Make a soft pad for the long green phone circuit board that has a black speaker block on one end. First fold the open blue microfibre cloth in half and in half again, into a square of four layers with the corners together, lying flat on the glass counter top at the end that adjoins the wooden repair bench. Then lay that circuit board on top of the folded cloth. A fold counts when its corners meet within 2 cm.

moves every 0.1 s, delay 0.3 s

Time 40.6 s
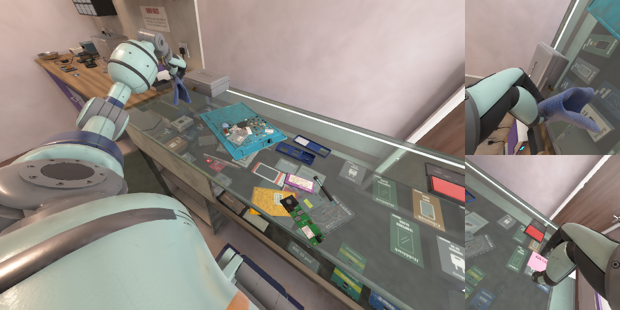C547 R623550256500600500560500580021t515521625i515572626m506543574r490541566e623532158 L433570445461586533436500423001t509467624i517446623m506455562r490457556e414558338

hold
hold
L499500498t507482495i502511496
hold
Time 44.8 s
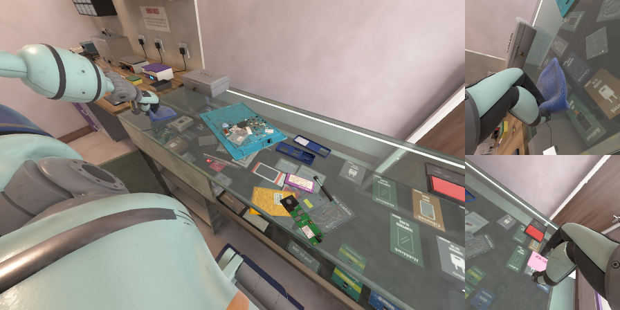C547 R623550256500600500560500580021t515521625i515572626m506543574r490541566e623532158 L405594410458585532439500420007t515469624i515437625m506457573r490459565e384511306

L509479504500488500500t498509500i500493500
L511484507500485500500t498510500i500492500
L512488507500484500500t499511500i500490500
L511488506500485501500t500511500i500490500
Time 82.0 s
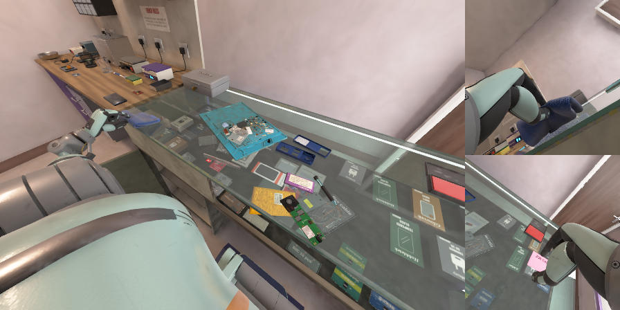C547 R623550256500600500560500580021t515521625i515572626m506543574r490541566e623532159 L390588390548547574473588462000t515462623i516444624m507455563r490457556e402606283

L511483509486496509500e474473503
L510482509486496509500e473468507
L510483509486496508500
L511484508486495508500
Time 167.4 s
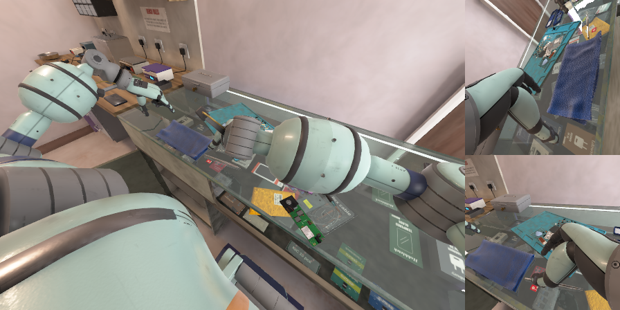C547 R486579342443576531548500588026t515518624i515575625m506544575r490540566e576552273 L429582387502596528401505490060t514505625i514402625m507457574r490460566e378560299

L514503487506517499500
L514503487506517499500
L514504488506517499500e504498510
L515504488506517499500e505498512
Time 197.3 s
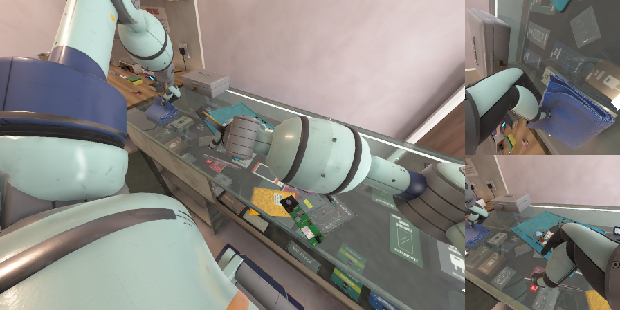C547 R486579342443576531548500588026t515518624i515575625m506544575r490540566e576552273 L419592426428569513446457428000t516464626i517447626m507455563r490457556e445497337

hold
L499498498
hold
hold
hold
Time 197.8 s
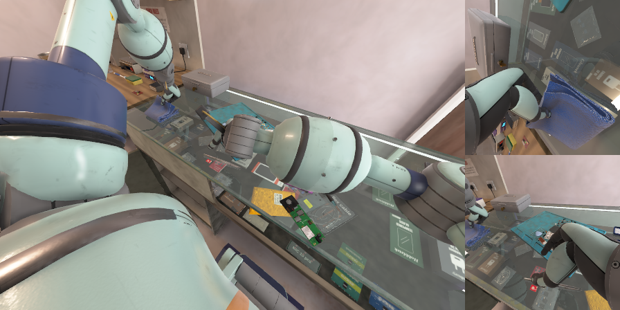C547 R486579342443576531548500588026t515518624i515575625m506544575r490540566e576552273 L419591426429569513446457428000t516464626i517447626m507455563r490457556e445496337

L503503501497500502500
L505506503494500503500
L505508504494500504500
L504508504495500504500e507526513
L504507503496501503500e504525512
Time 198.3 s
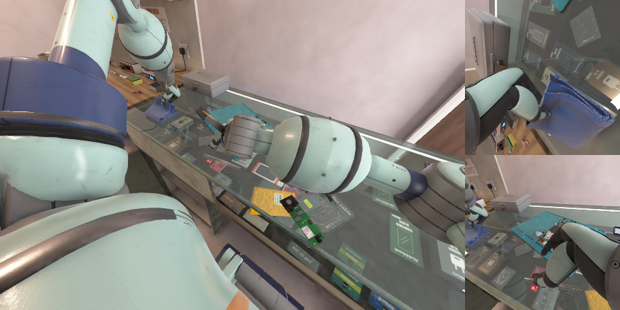C547 R486579342443576531548500588026t515518624i515575625m506544575r490540566e576552273 L419592427427568511446454429000t516464626i517447626m507455563r490457556e446499339

L502506501497500503500e504522510
Le505518508
hold
hold
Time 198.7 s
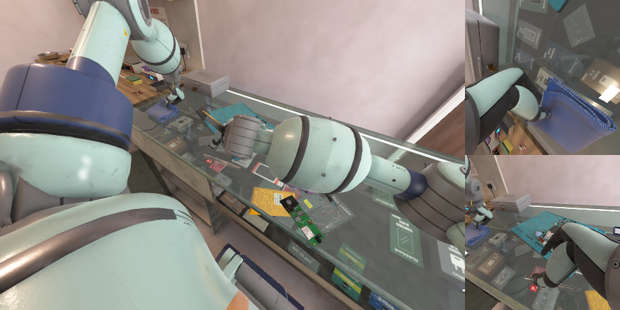C547 R486579342443576531548500588026t515518624i515575625m506544575r490540566e576552273 L421596428424565506449446433000t516464626i517447626m507455563r490457556e447505342

hold
hold
L501499500
L503499501500501499500
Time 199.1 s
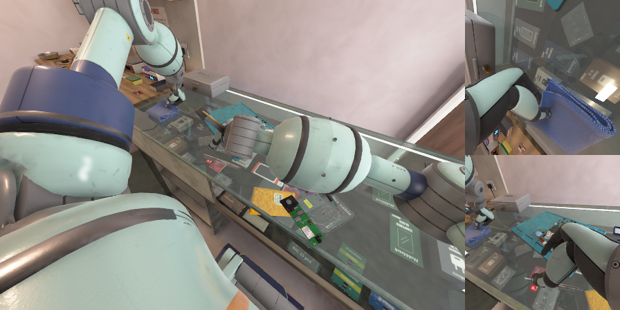C547 R486579342443576531548500588026t515518624i515575625m506544575r490540566e576552273 L421597429423564505450445433000t516464626i517447626m507455563r490457556e447505342

L504499500e501513506
L503498499e502512505
L501498499501500501500e504512505
hold
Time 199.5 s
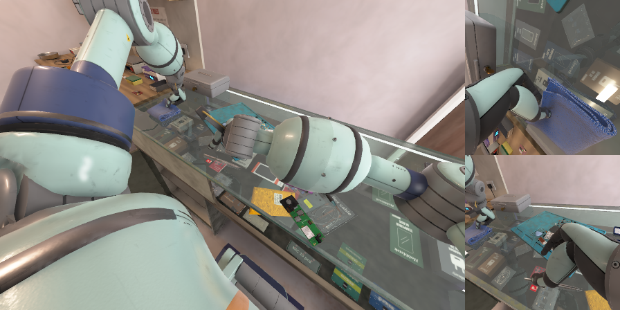C547 R486579342443576531548500588026t515518624i515575625m506544575r490540566e576552273 L423597429424565506449445434000t516464626i517447626m507455563r490457556e446506342

hold
L500499498
hold
hold
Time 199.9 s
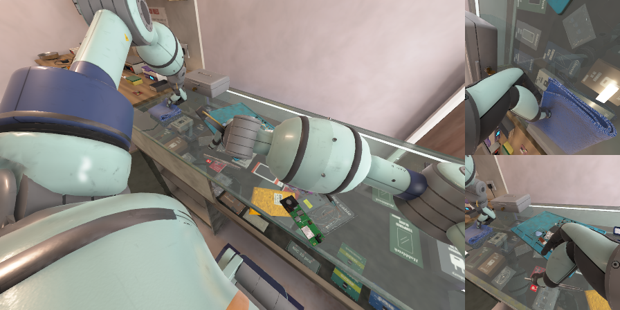C547 R486579342443576531548500588026t515518624i515575625m506544575r490540566e576552273 L423597430423564506449445434000t516464626i517447626m507455563r490457556e446506342

L498493495502500498500
L496487492504500496500e491495497
R499499498 L495482491507500495500e487490494
L496481491508500495500e488488492
L500486492506500496500
L503492494503500497500
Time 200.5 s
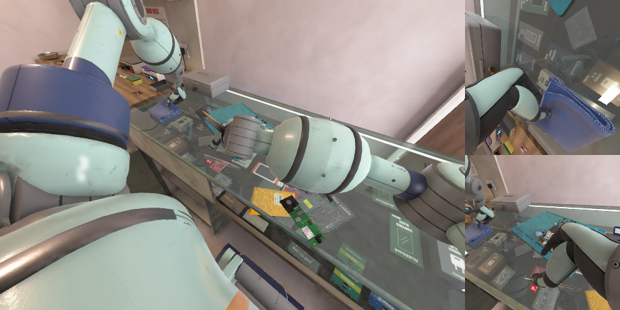C547 R486579342443576531548500588026t515518624i515575625m506544575r490540566e576552273 L422593428426567509447450431000t516464626i517447626m507455563r490457556e441500338

L504502499500500500500e501512507
L504508502498500502500e499521512
L501507501
L500502499499500501500
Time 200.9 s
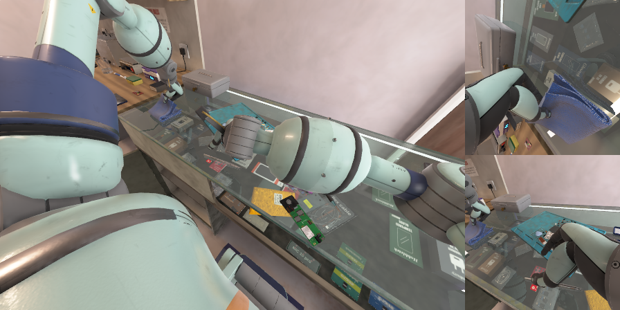C547 R486579342443576531548500588026t515518624i515575625m506544575r490540566e576552273 L423589426430570514444458428000t516464626i517447626m507455563r490457556e439496336

hold
L500498498500500500500
hold
hold
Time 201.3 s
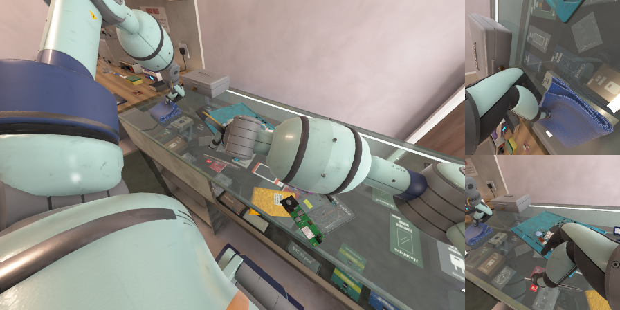C547 R486579342443576531548500588026t515518624i515575625m506544575r490540566e576552273 L424592427428569512446455429000t516464626i517447626m507455563r490457556e438498337

hold
hold
L501502500499500501500
L502505502497500503500
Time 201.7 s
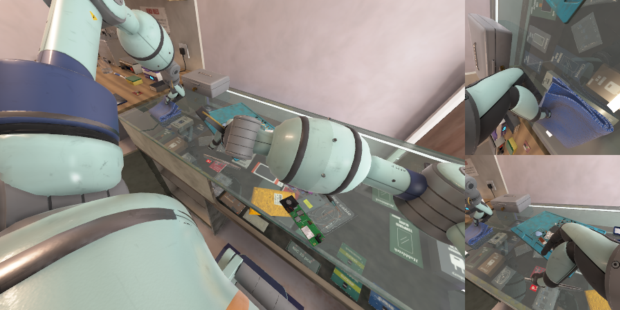C547 R486579342443576531548500588026t515518624i515575625m506544575r490540566e576552273 L424592427428569512446455429000t516464626i517447626m507455563r490457556e438498337

L502508503495500504500e505527514
L502508503495500504500e504529514
L501508502496500503500e505527512
L502506500497500502500e507524511
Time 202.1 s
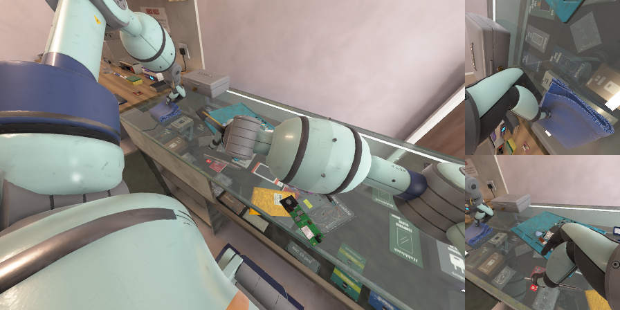C547 R486579342443576531548500588026t515518624i515575625m506544575r490540566e576552273 L424593428426567510447452430000t516464626i517447626m507455563r490457556e438503339

L501503499
hold
hold
hold
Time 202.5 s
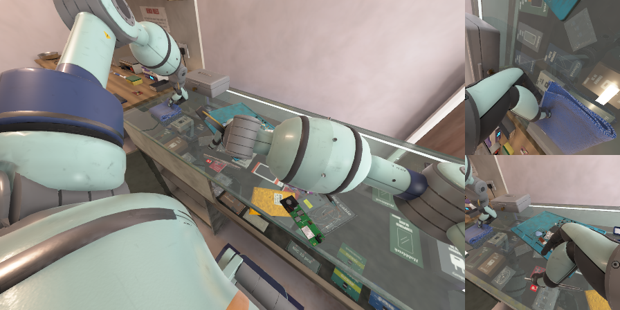C547 R486579342443576531548500588026t515518624i515575625m506544575r490540566e576552273 L425596430424565505449446433000t516464626i517447626m507455563r490457556e438508342

L499497497500501501500t500479493i503518493m500500501r500500501
L500496497t500485496i502511496m500501505r500501504e504510505
L501495499t499496498i500500499m500499507r500501505e503513506
L502496501t499496499m500501509r500503507e505515507
L503497502t498499498i499498499m499501508r500502507e508516508
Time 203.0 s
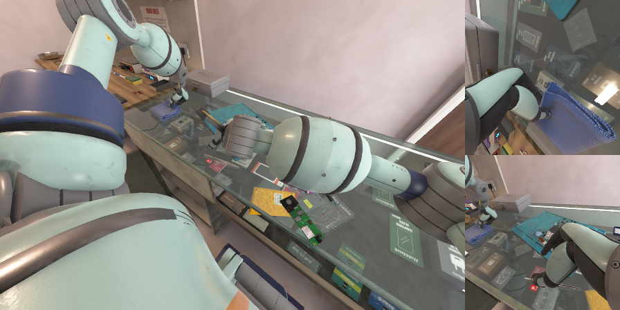C547 R486579342443576531548500588026t515518624i515575625m506544575r490540566e576552273 L425596430423564506449445434000t516464626i516447626m507455563r490457556e437508341

L504497503t499497499i500501499m499501504r500501505
L504497503502500500500t499501498i500498498m500500502
L505495503503500498500t499500499i500499499
L504490501504500496500t499504499i499495499
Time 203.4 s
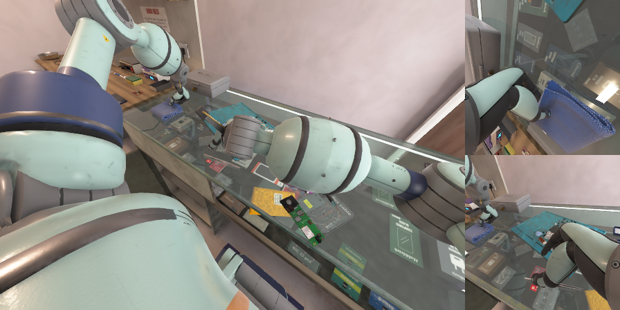C547 R486579342443576531548500588026t515518624i515575625m506544575r490540566e576552273 L426595431423564506449445434000t515463625i516443626m506456573r490460564e437510342

L501487498505499494500t499505500
L501484496506499493500t500508500i499493500
L501483495506499491500t501508501i500493501
L501483493506498489500t501510501i500491501
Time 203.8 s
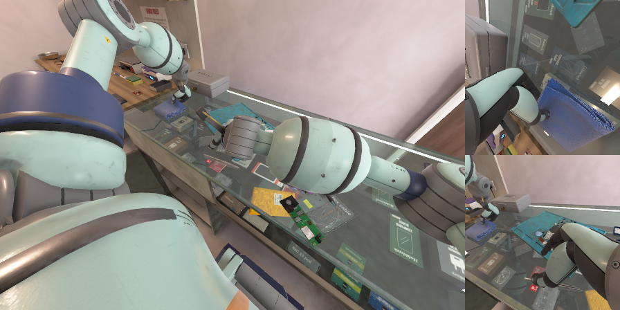C547 R486579342443576531548500588026t515518624i515575625m506544575r490540566e576552273 L428593433426567508447450431002t514465624i516440625m507456574r490460566e435507341

L499486491506498488500t501510501i500490501
L499486489505498487500t500509500i499491500
L499486488505498486500
L499487488505498487500i500497500
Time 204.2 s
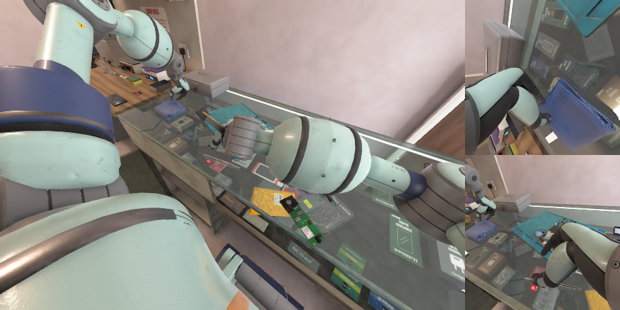C547 R486579342443576531548500588026t515518624i515575625m506544575r490540566e576552273 L430587432436576513443465426016t515475625i516431625m507456574r490460566e426501335

L499488489505498488500e489499494
L499491491504498490500
L500493493502499493500
hold
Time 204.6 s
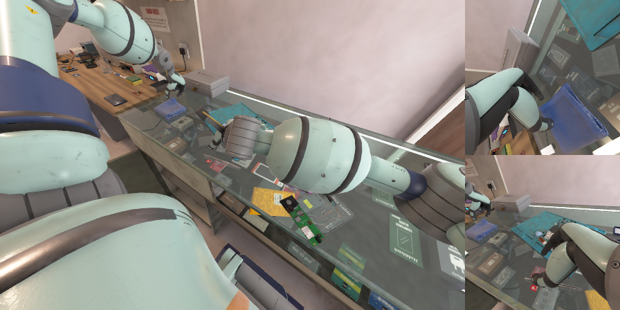C547 R486579342443576531548500588026t515518624i515575625m506544575r490540566e576552273 L430582428452586518439482422027t515482624i515424626m507456574r490460566e416498328

hold
hold
hold
L491508499503500498500
